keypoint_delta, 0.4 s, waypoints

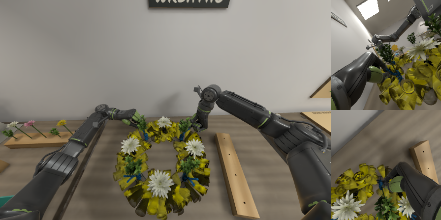R 116 457 370, -70 67 -22, 66 74 14, 0, tips 10 41 125, 17 48 124, 6 44 65, -10 43 57, -22 41 52. L -131 454 381, 71 67 -22, -68 73 5, 0, tips 16 -42 124, 17 -52 124, 7 -45 65, -10 -42 58, -21 -41 52. Base. Camera 545, 0 66 75, 100 0 0

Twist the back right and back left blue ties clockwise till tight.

R498500499499499500499499498t505512497i502493498m500500500r500500500l500500501 L503498499499501498498501496t499495498i500503499m500500500r500500500l500501501 B500500500
